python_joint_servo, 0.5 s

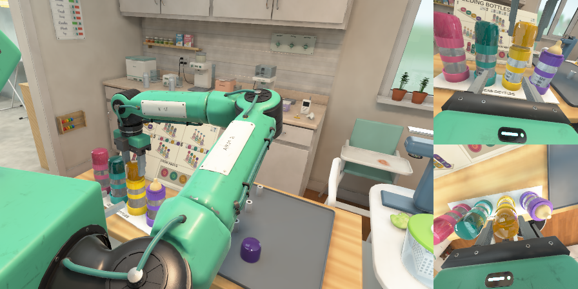R joints 109 18 -100 99 -73 84 -78, 536 1 166, 0 0 -100, -41 -91 0, 55. L joints 37 42 -78 138 146 65 76, 481 57 75, 91 -40 -10, -40 -91 -1, 77. Torso joints 617. Base. Camera -109 -344 585, 90 13 -42, 17 -98 6
right.servo_j([1.894, 0.317, -1.744, 1.725, -1.279, 1.460, -1.357])
right.gripper.move(0.055)
left.servo_j([0.638, 0.741, -1.359, 2.414, 2.547, 1.137, 1.323])
left.gripper.move(0.077)
torso.move(0.617)
base.move(0.000, 0.000, 0.000)

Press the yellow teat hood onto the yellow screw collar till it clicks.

right.servo_j([1.876, 0.320, -1.755, 1.733, -1.299, 1.444, -1.354])
right.gripper.move(0.046)
